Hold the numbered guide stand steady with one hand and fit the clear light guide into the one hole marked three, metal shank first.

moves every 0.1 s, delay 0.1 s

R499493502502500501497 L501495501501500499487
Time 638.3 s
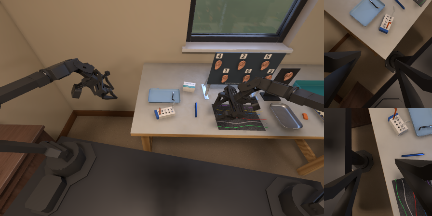C548 R559626360452587509501490600066 L443616381547586522546498411066

R495496507501502503500 L506501504501502498500
R489502517501505505500 L514510508500505495486
R480510530500509507500 L525522514499508492500
R472517542501512510495 L533533518498509489487
R466521550501514511500 L538540521498509488500
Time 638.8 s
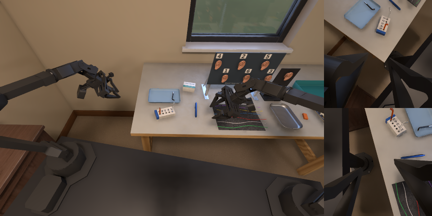C548 R555630364449585511507492599058 L448621384552583518539496408027

R464522553501515512500 L541542523499508488487
R463523553501515512500 L541543524500506489500
R462523552502515512495 L542543524502505490486
R461524549503515512500 L542541525504504491500
R460524546503515511500 L544538525506504493500
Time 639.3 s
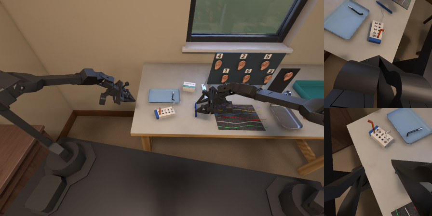C548 R542643384441578521528495596053 L463640392565575510525491404000

R462523539502513510500 L543534522507503494500
R464521531502511509500 L540530518508503496500
R470516522502508508500 L533523513507502497500
R477510515502506506500 L525515510506501498500
R484502511502504504500 L516507508
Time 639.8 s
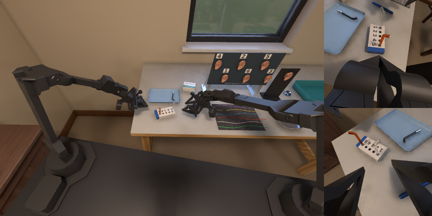C548 R530656396437571531544499590053 L478655398569571511518498402000

L510500507
hold
R495489505
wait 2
R485498508503501503494 L511500508502499498500
R475506512503501503488 L519508511502498498500
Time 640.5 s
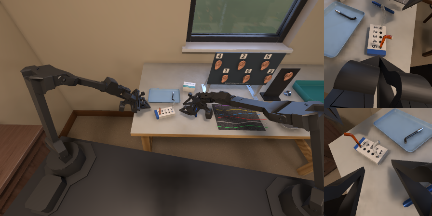C548 R527658397437571533546500589053 L480658398569571512519499402000

R467514514503500503500 L526514513501497497500
R464515514503500503495 L528516513501497497500
R468512514 L524515512501497497500
R473508514504500503494 L518514510501497497500
R480503512 L511512507500497498500
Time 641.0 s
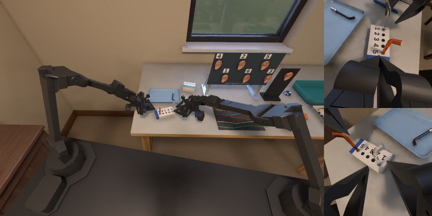C548 R518667401436569534547500588036 L487665401570570514521499402000

R486498510503500502488 L506510504
R490493508 L504507503
R492490506502500502482 L502507503
L500508501
L498510499
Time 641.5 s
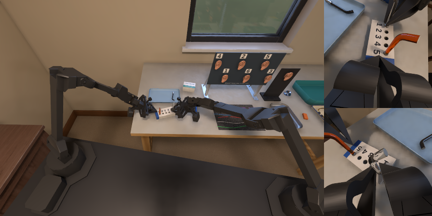C548 R513671404436568535547499588007 L489671402570569515523498403000

L497511498
L495514496
hold
hold
hold
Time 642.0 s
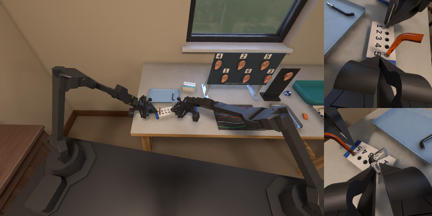C548 R513671404436568535547499588007 L490672403573567517523500403000

L493514494497500503500
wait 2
R495480502503500502500
R495471502503500503500
R495464503504501504500
R495457504
R494452505505500504500
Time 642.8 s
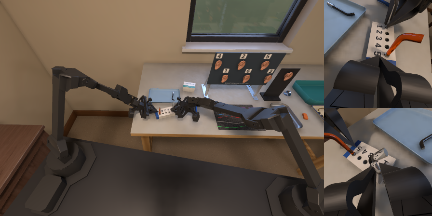C548 R514671404436568535547499588007 L490672403573566517524499403000

R493451504504501504500
R486453501501504507500
R478456497496509510500
R472464493494511511500
R470471491494511510500
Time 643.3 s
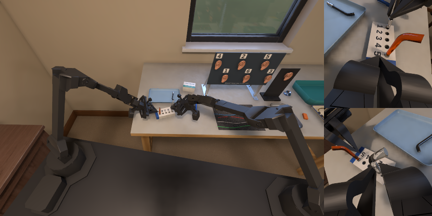C548 R512665404435568536552505585007 L490672403573566517524499403000

R471478492494510508500
R475485495494509507500
R485490501494509506500
R494494507494508506500
R500492511496506505500
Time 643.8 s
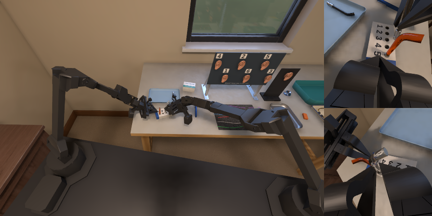C548 R503663399435567536563522574007 L490672403573566517524499403000

R501490511499504504500
hold
R499488507
hold
hold
hold
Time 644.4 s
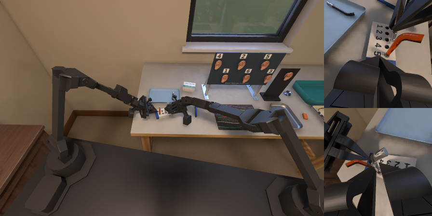C548 R504665400435567536566527570007 L490672403573566517524499403000

R500491505
R502495506502502502500
R503496508502502502500
R503496509502502502500
R503495510502501502500
R502493510
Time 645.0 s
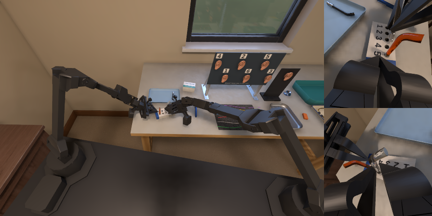C548 R504666401435566537567527569007 L490672403573566517524499403000

R502492511
R501490511
R502490510
R502490509
R502490509
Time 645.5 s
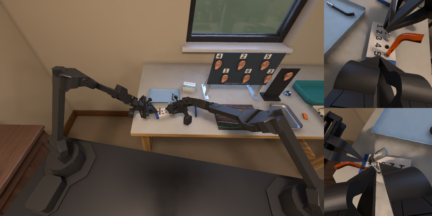C548 R505667403435566537567527569007 L490672403573566517524499403000

hold
hold
hold
hold
R500481507508497500500
R498475504514493499500
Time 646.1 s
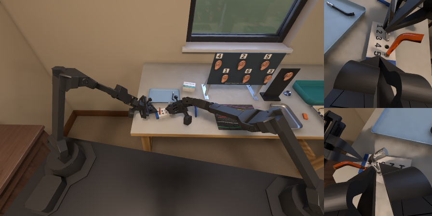C548 R505668403434566537567527569007 L490672403573566517524499403000

R497474503519489497500
R497475501519488497500
R497475501518488497500
R498477500517489497500
R499486500511492497500
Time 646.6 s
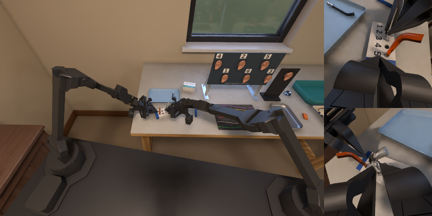C548 R504668402433563539554506584007 L490672403573566517524499403000

R500494501
R499498503502499499500
R498501504501499499500
R498504504500499498500
R498505504500499498500
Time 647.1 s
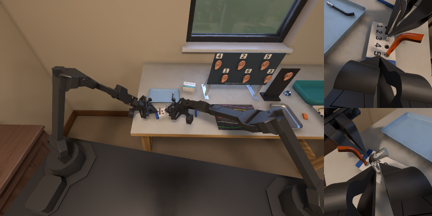C548 R504669401433563539550499587007 L490672403573566517524499403000

R498501504
hold
hold
R499496503501500500500
hold
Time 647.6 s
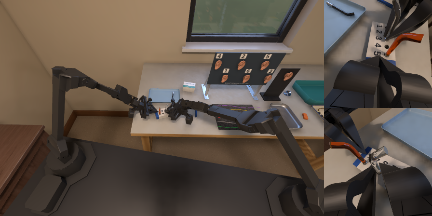C548 R504671402434565538549499587007 L490672403573566517524499403000

hold
R499492504502500501523
R498489505502501502500
R498487505
R499484505502501503500 L493510496
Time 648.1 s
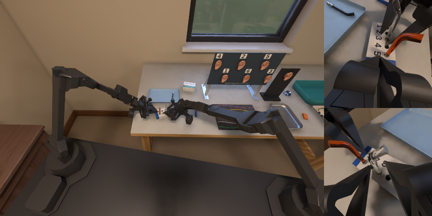C548 R504671402434565538549499587030 L490672403573566517524499403000

R503474503503501503500 L497492500501500501500
R510462500504501504504 L499472505503500498500
R517449497 L494458504504500497500
R523439495 L488447503
R527439492 L478449499
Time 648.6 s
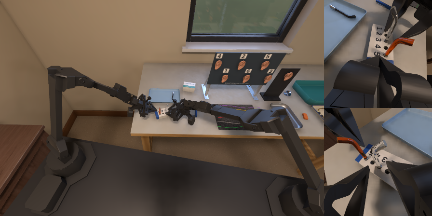C548 R507668399434565538549499587034 L489667403573566517524499403000

R529443490503502503504 L471456496
R528446489 L469463495
R526450490503501503500 L470467495
R521456492 L477472496
R515463495 L483477497
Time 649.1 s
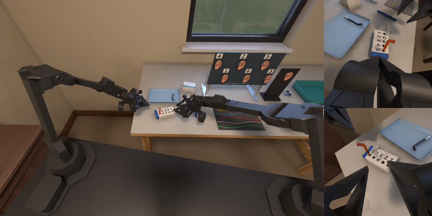C548 R519655394434564539550499587038 L477655401573565518524500403000

R508470498
R503475500503500503503 L496486499
hold
R500478502
hold
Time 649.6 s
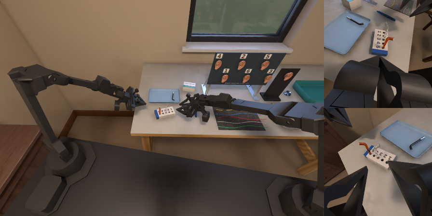C548 R522652392434564539549499587041 L474652400573566518524500403000

hold
hold
hold
hold
hold
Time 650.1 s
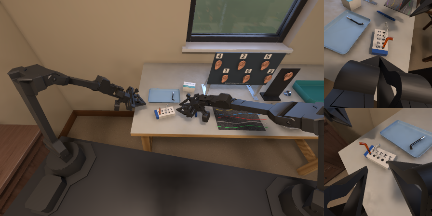C548 R522652392433564539550499587041 L474652400573566518524500403000

hold
hold
hold
hold
hold
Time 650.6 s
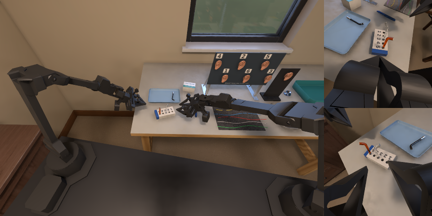C548 R522652392433564539550499587041 L474652400573566518524500403000

done
